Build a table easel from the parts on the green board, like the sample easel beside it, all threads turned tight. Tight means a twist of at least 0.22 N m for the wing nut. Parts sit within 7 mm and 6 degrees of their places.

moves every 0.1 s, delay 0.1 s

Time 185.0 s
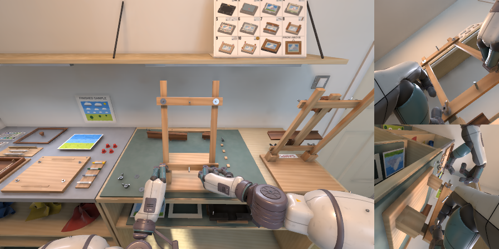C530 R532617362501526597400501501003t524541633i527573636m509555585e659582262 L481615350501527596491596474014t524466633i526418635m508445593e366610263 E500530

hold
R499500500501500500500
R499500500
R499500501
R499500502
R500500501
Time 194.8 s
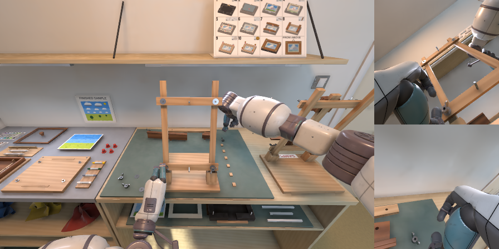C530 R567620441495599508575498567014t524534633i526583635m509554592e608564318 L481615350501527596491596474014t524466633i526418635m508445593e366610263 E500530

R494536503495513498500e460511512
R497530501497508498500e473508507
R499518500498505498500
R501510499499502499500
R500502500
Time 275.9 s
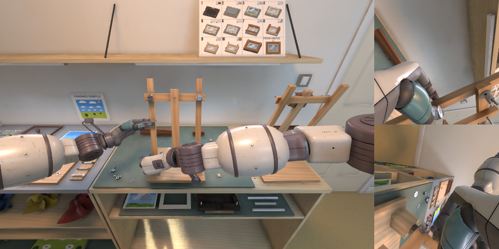C530 R468611372471541586408513463000t530554600i526559653m508554593e614551316 L466581391598479506500473404001t522456653i524426655m509444579e351553274 E500530

R512508497
R508512496
R504515496i500501501
R498515496
R494515497i500501500
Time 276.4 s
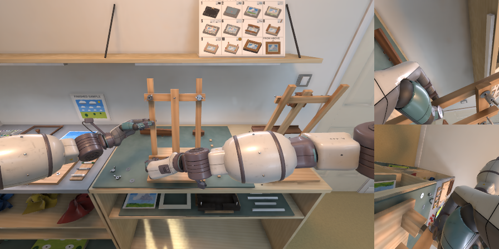C530 R472616370471541586408513463000t530554600i526559653m508554593e618554313 L466580391598480506500473404001t522456653i524426655m509444579e351553274 E500530

R489511497i500499500
R486508498
R485502499
R485499500i499503501
R486494502i499504501
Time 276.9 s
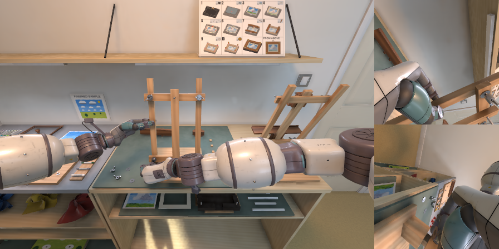C530 R466620369471541586408513463000t530554600i526556652m508554593e614560315 L466580391598480506500473404001t522456653i524426655m509444579e351553274 E500530

R488490503i499504501
R492487504i499503501
R497485504i499503501
R503485504i499503501
R508487503
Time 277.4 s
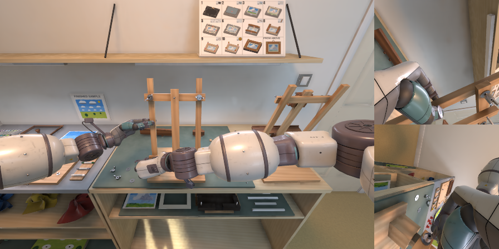C530 R462614371471541586408513463000t530555600i526561654m508554593e610556318 L466580391598479506500473404001t522456653i524426655m509444579e351553274 E500530

R512490503i500499500
R514493502i500496499
R515499501i500496499
R515503500i500498499e512497494
R513507498i500497499
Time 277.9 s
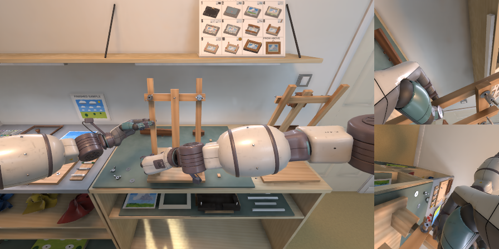C530 R469611372471541586408513463000t530555600i525563655m508554593e616551315 L466580391598480506500473404001t522456653i524426655m509444579e351553274 E500530

R511511497i501496498
R506515496
R501515496i500498499
R496515496
R491513497i500501500
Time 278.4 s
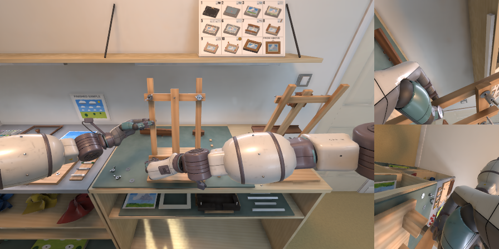C530 R472617370471541586408513463000t530554600i526559653m508554593e618555313 L466580391598480506500473404001t522456653i524426655m509444579e351553274 E500530

R487509498
R485505499
R485501500
R485497501i499503501
R487491502
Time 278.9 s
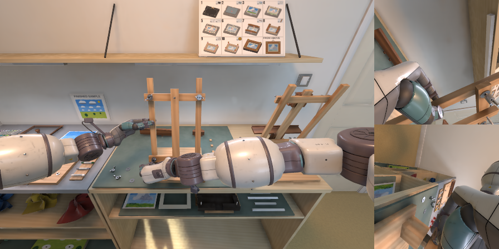C530 R465620370471541586408513463000t530553600i526558653m508554593e613560316 L466580391598480506500473404001t522456653i524426655m509444579e351553274 E500530

R490488503i499503501
R495485504
R500485504
R506486503
R510489503
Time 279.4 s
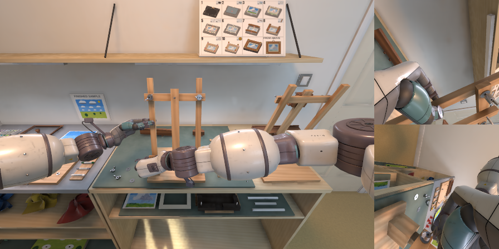C530 R462613371471542586408513463000t530555600i525562654m508554593e610555318 L466580391598479506500473404001t522456653i524426655m509444579e351553274 E500530

R513492503i500498499
R515496501i500497499
R516500500i500496499
R514504499
R509505499i500497499
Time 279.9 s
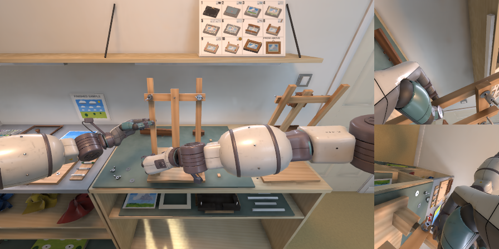C530 R469611372471541586408513463000t530555600i525562654m508554593e615551315 L466580391598480506500473404001t521456653i524426655m509444579e351553274 E500530

hold
Ri500496499
hold
hold
R500500500i500497499
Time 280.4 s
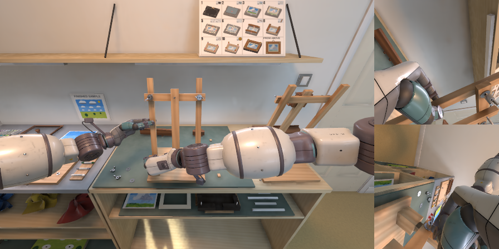C530 R471612372471541586408513463000t530554600i526560654m508554593e617552314 L466580391598480506500473404001t522456653i524426655m509444579e351553274 E500530

R501501500
R504506498
R506511497
R503514496
R498514496 Lt504477492i504522491
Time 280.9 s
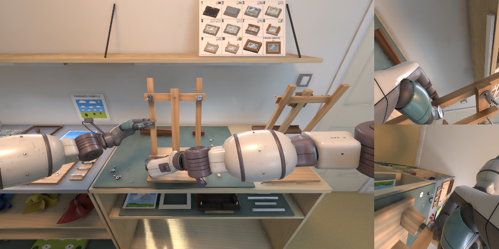C530 R472615371471541586408513463000t530554600i526559653m508554593e618554313 L466580391598480506500473404001t522456653i524426655m509444579e351553274 E500530

R493514497e494511502
R489512497
R485506498
R484502499i500501500
R485497501
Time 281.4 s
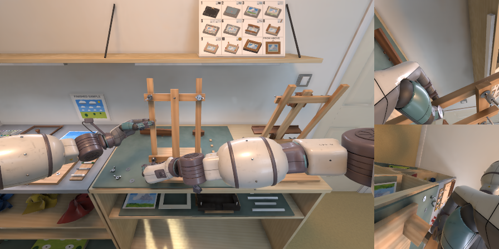C530 R468620370471541586408513463000t530554600i526557653m508554593e615560315 L466581391598480506500473404001t522456653i524426655m509444579e351553274 E500530

R486493502
R490489503i499502501
R493487503
R498485504
R503485504
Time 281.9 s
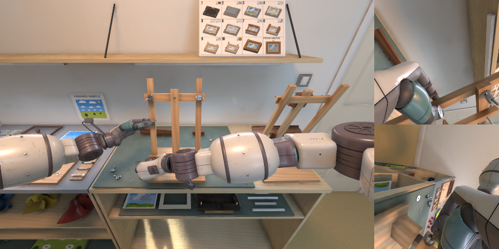C530 R462616371471541586408513463000t530554600i526560654m508554593e610557318 L466581391598480506500473404001t522456653i524426655m509444579e351553274 E500530

R509487503
R513490503
R515495502
R515499501
R515504499i500498499
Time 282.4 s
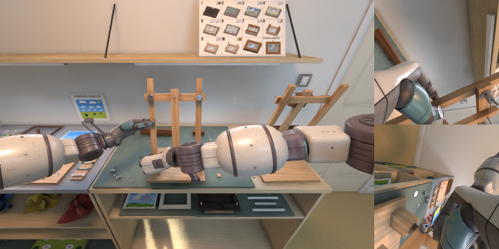C530 R467611372471541586408513463000t530554600i526561654m508554593e614551316 L466581391598480506500473404001t522456653i524426655m509444579e351553274 E500530

R513508498
R510512497
R505514496
R499515496
R495514496i500501500
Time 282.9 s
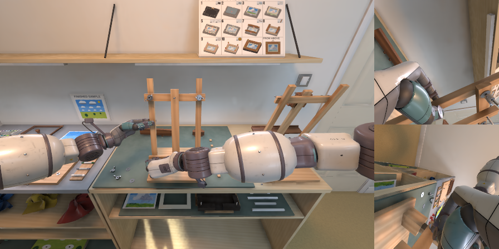C530 R472616371471541586408513463000t530554600i526559653m508554593e618555313 L466581391598480506500473404001t522456653i524426655m509444579e351553274 E500530

R490513496
R487509497
R485504499i499502501e487504507
R484500500e485500508
R485495501i499503501e487496507
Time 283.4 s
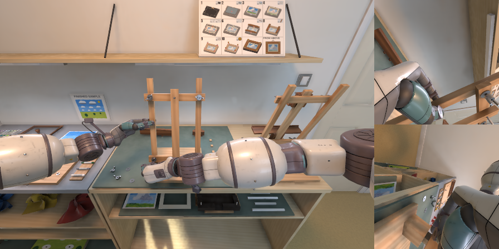C530 R467620370471541586408513463000t530553600i526558653m508554593e615560315 L466580391598480506500473404001t522456653i524426655m509444579e351553274 E500530

R487491502e489493506
R491487503e493489505
R495486504e496487504
R502485505e501485501
R506486504e505485499
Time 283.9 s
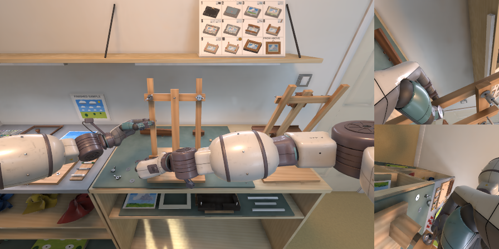C530 R463614372471542586408513463000t530555600i525562654m508554593e610555318 L466581391598480506500473404001t522456653i524426655m509444579e351553274 E500530

R511488503e509487497
R514493502i500498499e511490495
R515497500i500497499
R515500500i500496499
R514507498
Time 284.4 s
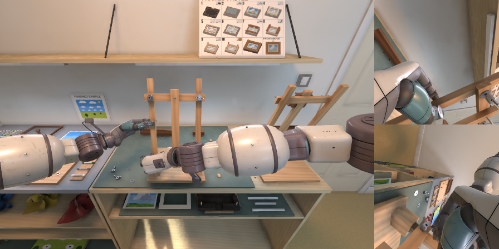C530 R468611373471541586408513463000t530555600i526561654m508554593e614551316 L466581391598480506500473404001t522456653i524426655m509444579e351553274 E500530

R511510498i500497499
R507513497
R503515496i500497499
R497515496i500497499
R492514496
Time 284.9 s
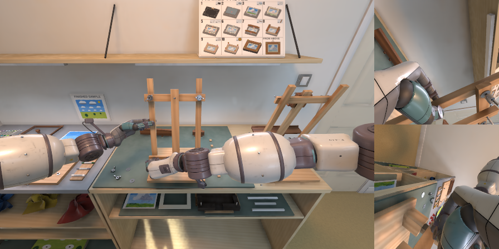C530 R472617371471541586408513463000t530554600i526559653m508554593e618555313 L466581391598480506500473404001t522456653i524426655m509444579e351553274 E500530

R488511497
R486506498
R485502500i500501500
R484497501
R486492502
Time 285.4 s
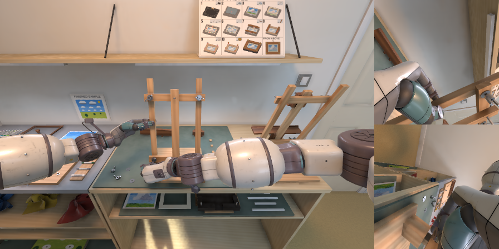C530 R466621371471542586408513463000t530554600i526558653m508554593e614561315 L466581391598480506500473404001t522456653i524426655m509444579e351553274 E500530

R490488503i499502500
R494486503
R498485504i499503501
R504485504i499503501
R509487504
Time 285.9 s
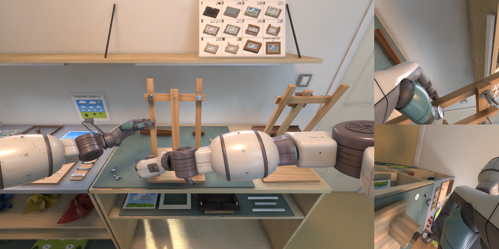C530 R462614372471541586408513463000t530554600i526560654m508554593e610556318 L466581391598480506500473404001t522456653i524426655m509444579e351553274 E500530

R513491502i500500499
R514495501i500498499
R515501500i500497499
R514503499e512498494
R509501494e509498496
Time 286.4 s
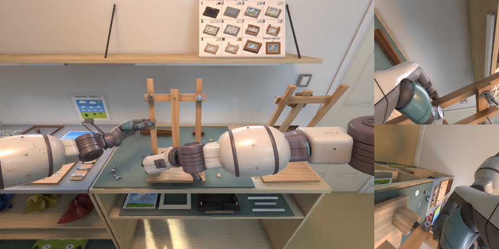C530 R469611373471541586408513463000t530554600i526561654m508554593e615552316 L466581391598480506500473404001t522456653i524426655m509444579e351553274 E500530

R504499491i500498499e506500497
R499499488i500498499e501502499 L500499500
R495500488e498503501
R487498491i500501500e491502505
R483495495e487501507
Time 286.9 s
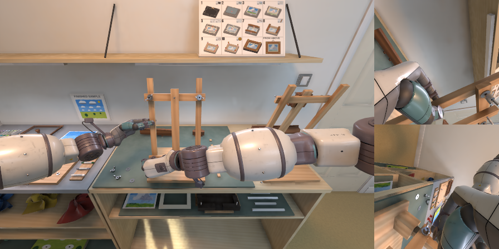C530 R469611368471541586408513463000t530554600i526559653m508554593e617552314 L466580391598480506500473404001t522456653i524426655m509444579e351553274 E500530

R488496499e490499505
R496500499e496499502
hold
hold
R501493497501504500500
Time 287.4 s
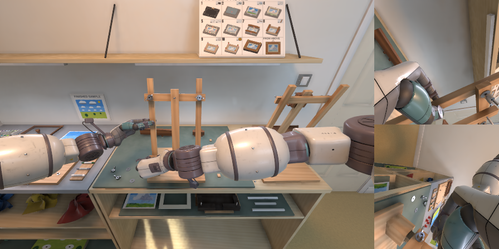C530 R465610367471541586408513463000t530554600i526559653m508554593e613552316 L466581391598480506500473404001t522456653i524426655m509444579e351553274 E500530

R501486492502509500500
R501479486504513501500
R502474482505516501500
R502467480505518501500e483502509
R501461481505518502500e477495512
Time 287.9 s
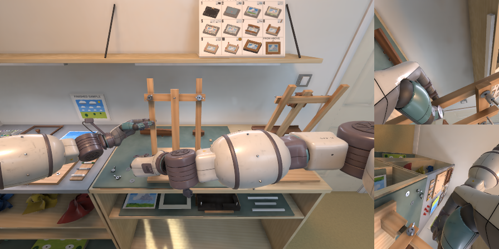C530 R467600361489537592402514483000t530554600i526559653m508554593e611556317 L466581391598480506500473404001t522456653i524426655m509444579e351553274 E500530

R499455485505516503500e475489512
R498452489505513503500e475484511
R498448495504509503500e482477508
R498448499503505504500e490475504
R499447504502500505500e502473499
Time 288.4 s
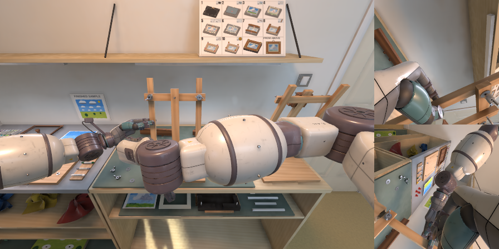C530 R467575355508531595401509506000t530554600i526559653m508554593e601549322 L466580391598479506500473404001t522456653i524426655m509444579e351553274 E500530

R500450508501496505500e513476495
R502451516500492505500e524479490
R504453524499488506500e532479484
R506461532498485506500
R507468539497483506500
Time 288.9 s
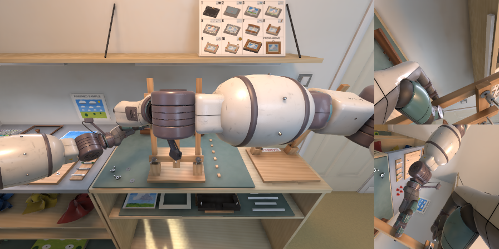C530 R467549363493531595400499493000t530554600i526559653m508554593e609537319 L466581391598480506500473404001t522456653i524426655m509444579e351553274 E500530

R505479542497484506500
R501487540497486505500
R498497532498489504500
R497500522499493503500
R499503511
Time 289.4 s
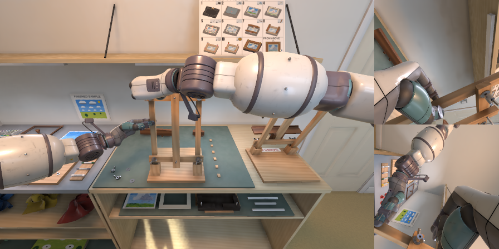C530 R467541383467533588405489469000t530554600i526559653m508554593e619529312 L466581391598480506500473404001t522456653i524426655m509444579e351553274 E500530

R500501504500499500500
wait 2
R500500499
hold
R500500499
hold
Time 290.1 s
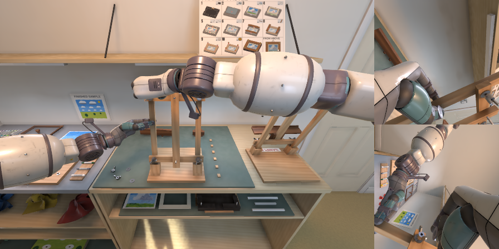C530 R467541384467533588406489469000t530554600i526559653m508554593e619528312 L466581391598480506500473404001t522456653i524426655m509444579e351553274 E500530

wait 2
R497501503
R494503507
R495505512
R498504515e494492502
R500502511e498491500
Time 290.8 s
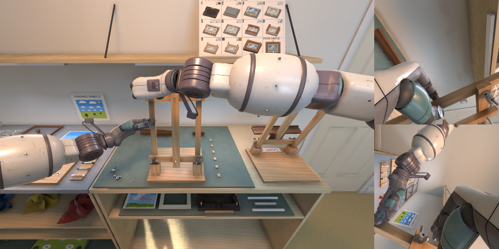C530 R465543387467533588406489469000t530554600i526559653m508554593e616529314 L466581392598480506500473404001t522456653i524426655m509444579e351553274 E500530

Re499496500
hold
R501499499
hold
hold
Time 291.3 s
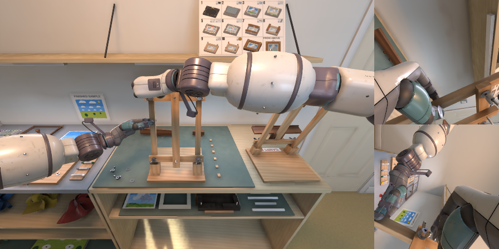C530 R465543389467533588406489469000t530554600i526559653m508554593e616526314 L466580391598480506500473404001t522456653i524426655m509444579e351553274 E500530

hold
R500500501
hold
hold
hold
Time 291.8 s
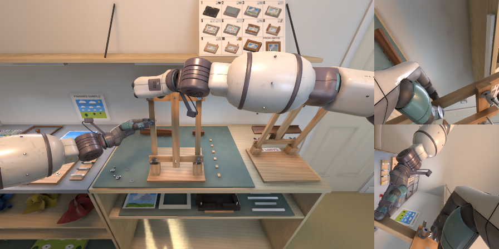C530 R465543389467533588406489469000t530554600i526559653m508554593e616526314 L466580391598480506500473404001t522456653i524426655m509444579e351553274 E500530

R506500499
R513499500 Lt505477492m500500499
R516501500
R514505498
R511510497i500501501
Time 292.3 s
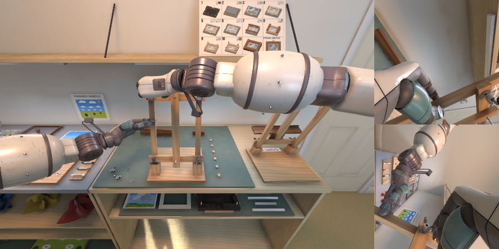C530 R470543389467533588406489469000t530554600i526560654m508554593e619525312 L466580391598480506500473404001t522456653i524426655m509444578e351553274 E500530

R507513497
R502514497i499500500
R498515496i500498499
R493514496
R489511497i500498499
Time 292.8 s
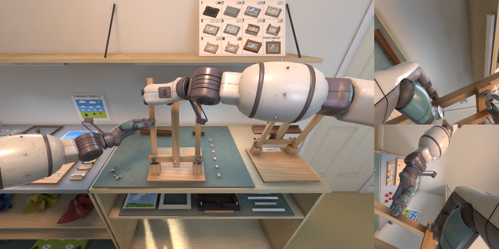C530 R473549388467533588406489469000t530555600i526560654m508554593e622531311 L466580391598480506500473404001t522456653i524426655m509444578e351553274 E500530

R486506498
R484502499i500501501
R485498500i500501501
R487493502
R489489503i499504501
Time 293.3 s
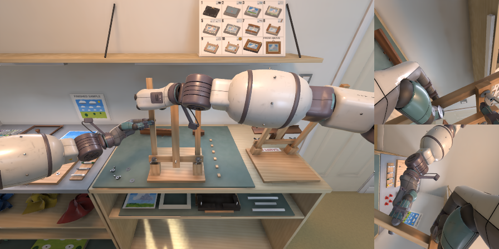C530 R466552387467533588406489469000t530554600i527556652m508554593e617536314 L465580391598480506500473404001t522456653i524426655m509444578e351553274 E500530

R493486503i499505501
R498485503
R503485504i499504501
R508487504i499504501
R512490503
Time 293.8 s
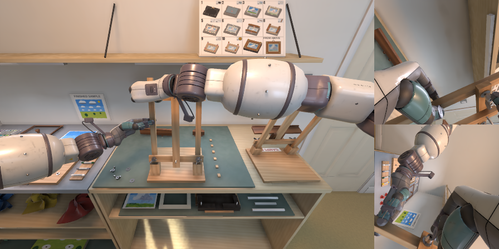C530 R463545389467533588406489469000t530554600i526560654m508554593e614530315 L466580391598479505500473404001t522456653i524426655m509444578e351553274 E500530

R514493501
R515498500
R515503499
R514508499i500501500
R510512498
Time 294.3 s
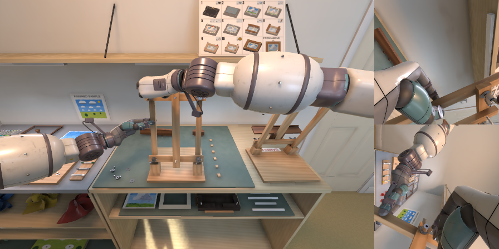C530 R470543389467533588406489468000t530554600i525562654m508554593e619526312 L466580391598480505500473404001t522456653i525426655m509444578e351553274 E500530

R506514496i499500500
R501515495i500501500
R496516496i499500500
R491513497i500499500
R487510497
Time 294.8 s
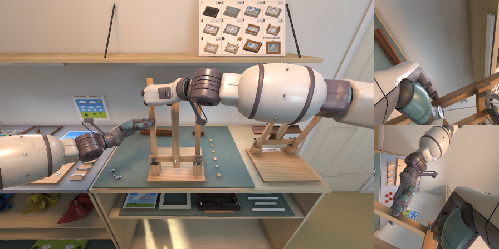C530 R472549388467533588406489469000t530554600i526560654m508554593e622533311 L466580391598480506500473404001t522456653i524426655m509444578e351553274 E500530

R485505498
R484502499i500501500
R486496501
R487492502i500501501
R491487503
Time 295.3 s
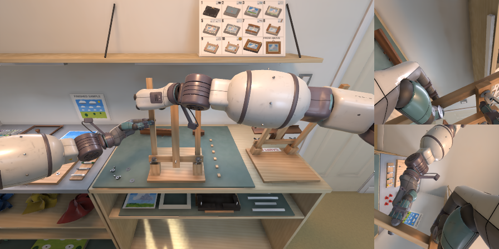C530 R466552387467533588406489469000t530555600i527556652m508554593e617536314 L465580391598480506500473404001t522456653i524426655m509444578e351553274 E500530

R495485504i499503501
R500484504i499503501
R504485503
R509488503i499502501
R513492502i499502501
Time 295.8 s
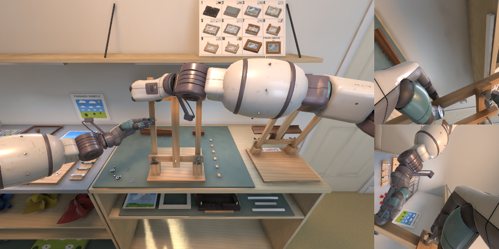C530 R464545389467533588406489469000t530555600i526559653m508554593e614530315 L466580391598479505500473404001t523456653i525426655m509444578e351553274 E500530

R515496501
R515499500
R510501500
Ri500497499
Ri500496498
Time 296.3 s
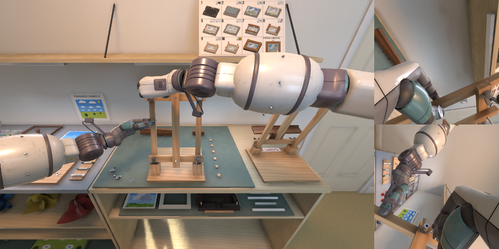C530 R470543390466533588406489468000t530555600i525564655m508554593e619527312 L466580391598480505500473404001t522456653i525426655m509444578e351553274 E500530

Ri501495498
Ri500496498
Ri500498499
R503502499
R509506498
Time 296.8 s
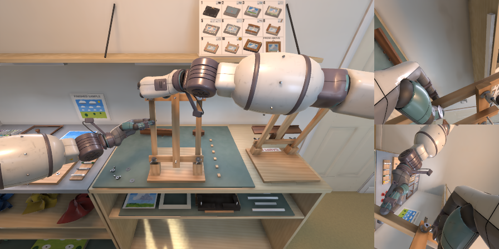C530 R470543390467533588406489469000t530554600i526560654m508554593e619527312 L466580391598480506500473404001t522456653i525426655m509444578e351553274 E500530

R512510498
R509513497
R503514495i499500500
R497514495i500501500
R492512497
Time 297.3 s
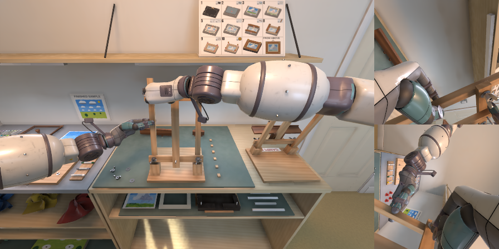C530 R474548389467533588406489469000t530554600i526559653m508554593e623531310 L466580391598480506500473404001t522456653i525426655m509444578e351553274 E500530

R488510498i499500500
R486506498i499502501
R484502499
R484496501
R486491502
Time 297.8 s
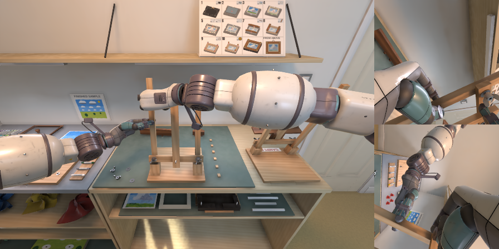C530 R468553387467533588406489469000t530554600i526558653m508554593e619537313 L465580391598480506500473404001t522456653i524426655m509444578e351553274 E500530

R489488503
R494486503i499503501
R499484504
R504484504
R508487503e506480494
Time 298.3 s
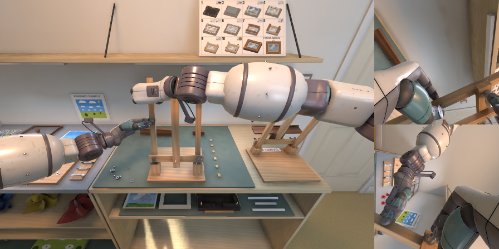C530 R464547389467533588406489469000t530554600i526561654m508554593e615533315 L466580391598479505500473404001t523456653i525426655m509444578e351553274 E500530

R512491502e509481492
R514495501i500498499e510487492
R516500500i500497499e512495492
R515504499e511500493
R513507498i501493498e511505494
